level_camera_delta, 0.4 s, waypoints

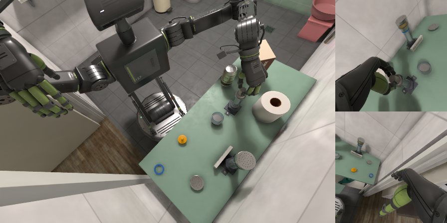R -318 293 201, 0 100 0, 53 0 -85, 96, tips 15 -12 123, 21 106 124, 4 106 125, -13 107 122, -28 104 102. L 236 565 328, -1 100 0, -42 0 91, 18, tips 15 -29 124, 24 -62 125, 6 -64 125, -10 -43 56, -22 -42 51. Camera 743, -12 91 40, 99 14 0

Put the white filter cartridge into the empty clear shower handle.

R500500500 L500511500500500500485t501489497i499507498m500505498r499500500l500500500
